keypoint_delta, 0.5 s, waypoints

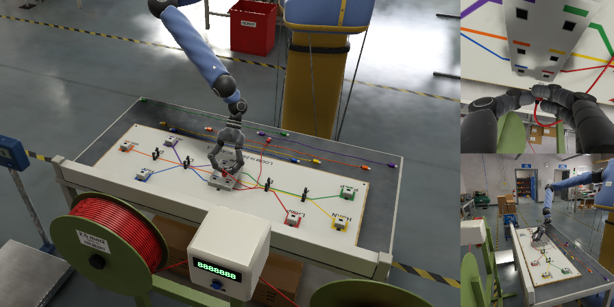R -29 1090 1180, -21 77 -60, 97 7 -25, 0, tips 0 -14 161, 15 0 157, -15 16 162. Base. Camera 1184, 0 64 76, 100 0 0

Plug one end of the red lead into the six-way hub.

R506520497507498496507496496t500509496i500499499m500482488 B500500501
